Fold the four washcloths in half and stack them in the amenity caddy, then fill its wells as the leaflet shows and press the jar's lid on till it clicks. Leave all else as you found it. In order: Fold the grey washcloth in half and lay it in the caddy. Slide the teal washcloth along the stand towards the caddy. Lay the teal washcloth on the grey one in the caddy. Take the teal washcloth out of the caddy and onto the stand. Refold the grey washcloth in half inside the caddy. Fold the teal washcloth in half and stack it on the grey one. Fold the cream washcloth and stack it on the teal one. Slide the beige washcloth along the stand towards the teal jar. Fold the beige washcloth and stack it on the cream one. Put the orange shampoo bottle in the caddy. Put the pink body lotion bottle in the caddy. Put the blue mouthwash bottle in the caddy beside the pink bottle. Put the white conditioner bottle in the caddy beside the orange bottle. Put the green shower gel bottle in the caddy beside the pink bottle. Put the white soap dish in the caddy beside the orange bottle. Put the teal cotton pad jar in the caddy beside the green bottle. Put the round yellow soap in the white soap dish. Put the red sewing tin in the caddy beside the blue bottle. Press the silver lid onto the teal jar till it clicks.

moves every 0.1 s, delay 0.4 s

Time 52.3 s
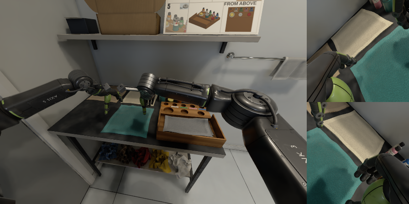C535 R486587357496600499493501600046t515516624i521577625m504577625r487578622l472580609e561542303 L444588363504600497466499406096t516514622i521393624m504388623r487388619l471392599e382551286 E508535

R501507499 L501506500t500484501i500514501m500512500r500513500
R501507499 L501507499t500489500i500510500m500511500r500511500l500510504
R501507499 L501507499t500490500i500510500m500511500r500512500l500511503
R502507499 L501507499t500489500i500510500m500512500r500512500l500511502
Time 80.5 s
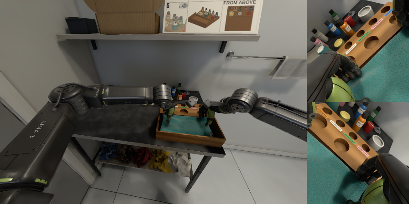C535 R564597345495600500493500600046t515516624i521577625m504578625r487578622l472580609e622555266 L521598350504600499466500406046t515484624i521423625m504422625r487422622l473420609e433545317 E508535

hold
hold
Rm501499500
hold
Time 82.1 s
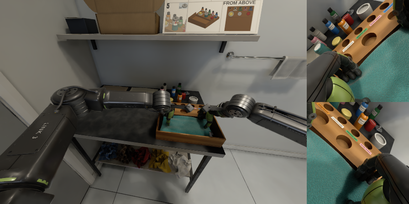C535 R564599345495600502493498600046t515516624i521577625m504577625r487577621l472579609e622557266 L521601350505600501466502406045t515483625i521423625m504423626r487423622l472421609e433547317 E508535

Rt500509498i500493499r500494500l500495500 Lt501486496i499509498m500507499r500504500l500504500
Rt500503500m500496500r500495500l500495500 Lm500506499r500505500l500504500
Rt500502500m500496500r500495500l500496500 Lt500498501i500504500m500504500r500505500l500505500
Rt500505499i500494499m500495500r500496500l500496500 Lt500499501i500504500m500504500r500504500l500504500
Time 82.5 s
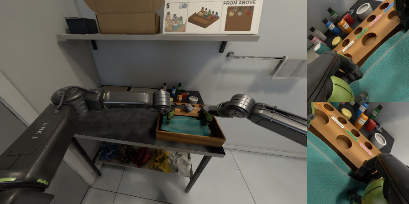C535 R564599345495600502493498600016t517538620i521567624m504571624r488571621l473573609e622557266 L521601350505600501466502406021t516466621i521431624m504428624r487429622l472427609e433547317 E508535

Rt500507498i500493498r500496500 Lt500496499i500505499m500504499r500504500l500504500
Rt500511497i499491498m500494499l500497500 Lt500492497i500507498m500505499r500504500l500504500
Rt501518493i499487496m500492498r500497500 Lt500491497i500507498m500505499r500504500
Rt501519492i499486496 Lt501490496i500508498m500505499
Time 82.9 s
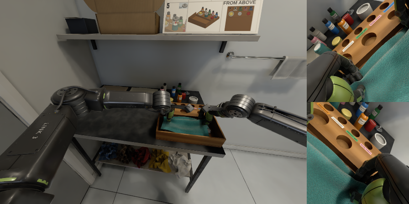C535 R564599345495600502493498600015t517537621i521566625m504568624r487566622l473567609e622557265 L521601350505600501466502406010t516460621i520436624m504434624r487434622l472433609e433547317 E508535

Rt501519492i500485496m500492498r500497500l500498500 Lt501485494i500511497m500506499l500501500
Rt501519492 Lt502484493i500512497m500506499r500502500l500502500
Rt501520492i500485495m500492498r500497499l500498500 Lt502483492i500512496m500507498r500502500
Rt501521491i499484495m500491498r500497499l500497500 Lt502483492i499513496m500507498r500503500l500503500
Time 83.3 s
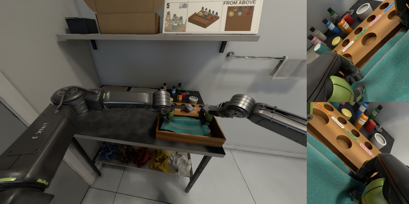C535 R564599345495600502493498600010t517539621i521564625m504565624r487563622l473564609e622557265 L521601350505600501466502406004t517457620i521439624m504438624r487439622l472437609e433547317 E508535

Rm500491497r500497499 Lt502482491i499514495m500508497r500503500
Rt501521490i499483494m500490497r500497500 Ll500502500
Rt501522490r500497500l500498500 Lt502481491r500502499
Ri499483494
Li500515495l500501500
Ri499482494m501490497r500498499 Lm501508497r500501500
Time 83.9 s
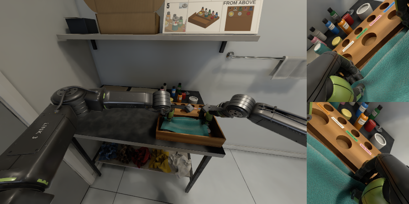C535 R564599345495600502493497600009t517539622i521563625m504564625r487560622l472560609e622557265 L521601350505600501466502406002t517457621i520439624m503440624r487442622l472440609e433547317 E508535

Rt502523490
Rr500497500l500499500 Lt502481491r500502500l501501500
Rm500490496 Lt502480491i499515494
Lm500509497
Rt500514494i500487496m500494497r501501499l500502501 Li499516494l500501500
R500500499t499499500i500497499m501500499r501506499l500508501
Rt498489502i501503500m501503500r501507499l500508500 Lt502480490r500501500
Rt498488502m500503500r500508500l501507500 Lt502479490i499517494l500501500
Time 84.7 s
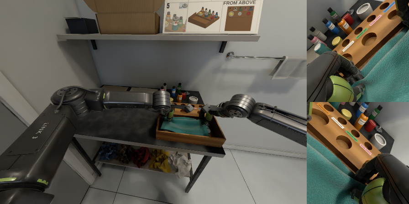C535 R564599345495600502493497600008t517539622i520563626m504563626r487557622l472558609e622556266 L521601350505600501466502406002t517456621i521439625m504440625r487444622l473442609e433547317 E508535

Rt498489501i500503499m500503499l500505500
Rt498492500m500502499l500503500 Lm501509496r500501500
Ri500502500m500501500 Lm501510496r500502500
Rt499497500 Ll500501500
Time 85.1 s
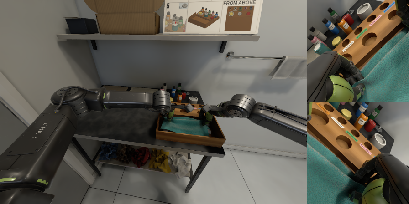C535 R564599345495600502493498600019t516531624i521565626m504566626r488564621l472566609e622556265 L521601350505600501466502406002t517456621i521439625m503440625r487444622l472443609e433547317 E508535

R499498499t500506499i500499500r500496500l500496500 Li499518493
R499497499t501516497i500494498m500498499 Lt502478489
R499496500t502524493i499490497m500495498
R499495501t502522493i499490497
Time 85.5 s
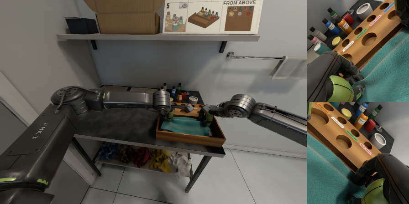C535 R564599345495600502493498600028t515524624i521567625m504567625r488567622l472569609e622556265 L521601350505600501466502406002t517457622i521439625m503441625r487445622l472444609e433547317 E508535

R499495501t501512496i500494499r500499500l500499500
R499496500t501505499i500496500m500497500r500498500l500499500
R499497500t500502500i500497500m500498500l500498500
Rt500500501i500498500r500498500
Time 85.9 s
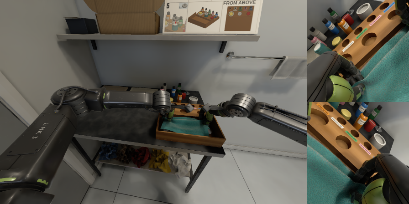C535 R564598346495600502493498600010t516539621i520563624m504565624r488563622l472565609e622556266 L521601350505600501466502406002t517457622i521439625m503441625r487446622l472445609e433547317 E508535

Rt500499501r500497500l500498500
Rt500498501i500499500m500499500l500498500
Rt500498501
hold
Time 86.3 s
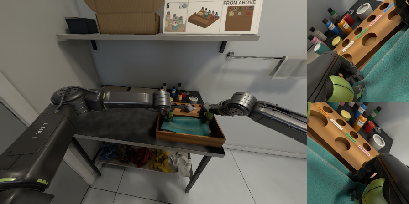C535 R564597346495600502493498600012t516537622i521563625m504565625r488562622l472563609e622556266 L521601350505600501466502406002t517457622i521439625m503441625r487446622l472445609e433547317 E508535

Rt500499500l500499500
Rr500499500
Ri500501500
R500497499
R500496499t499500500
R499496499
R499497499
hold
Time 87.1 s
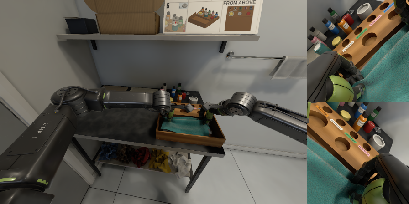C535 R564597346495600502493498600016t516533624i521563625m504564625r488559622l472561609e622556266 L521601350505600501466502406002t517457622i521439625m503441625r487446622l472445609e433547317 E508535

R499498500
hold
Rt500499500
hold
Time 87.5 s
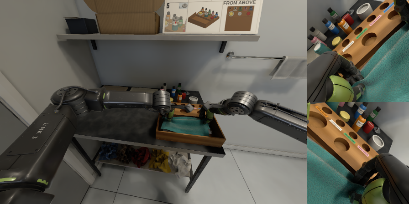C535 R564596346495600502493498600016t515532624i521564625m504564625r488559622l472561609e622555266 L521601350505600501466502406002t517457622i521439625m503441625r487446622l472445609e433547317 E508535

hold
Rr500501500l500501500
Ri500499500m500499500
Rt501511497i500495499m500498499
Rt502522492i500489497m500495498
Rt503529488i499486495m500493497
Ri499487495m500493498r500499500l501499500
hold
Rt503521490m500493498r500498500l500498500
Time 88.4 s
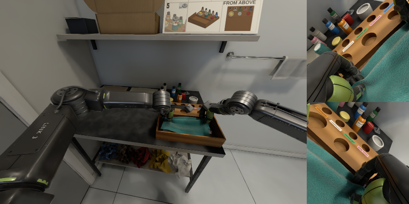C535 R564596346495600502493498600012t515535623i521561625m504563624r488560622l472561609e622555266 L521601350505600501466502406002t517457622i521439625m503441625r487446622l472445609e433547317 E508535

Ri500486495
Rr500498500
Rt503522490i500485495m501493498l500499500
hold
Rm501492497r500499500l500499500
Rt503523489i499484494r500498500l500498500
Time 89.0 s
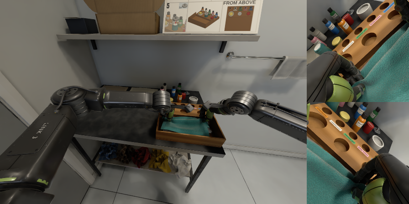C535 R564596346495600502493498600004t516542622i521560625m504561625r488557622l472559609e622555266 L521601350505600501466502406002t517457622i521440625m503441625r487446622l472445609e433547317 E508535

Rm500491497
R499498499 L499498499
R499496498 L499495499
R499493498i499483494 L499492499
R499489497 L499487499
R498487497499500500500t503524489 L499484499499500500500
R498487497r500499499l500499500 L499483499m501510496
R499487497i500483493m500491496 L499484498
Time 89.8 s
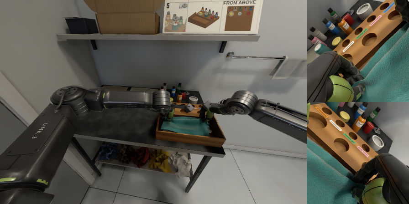C535 R564596345495600502493498600003t516542622i521560625m504560625r488555622l472557609e622555266 L521600350505600501466502406002t517457622i521440625m503441625r487446622l472445609e433546317 E508535

R499486497t503525488i500482493r500498500e500491500 L499483498e500496500
R499487496499500499500r500499500 L499483498e502490499
R498489497 L499486499499500501500
R498490497 L499488499
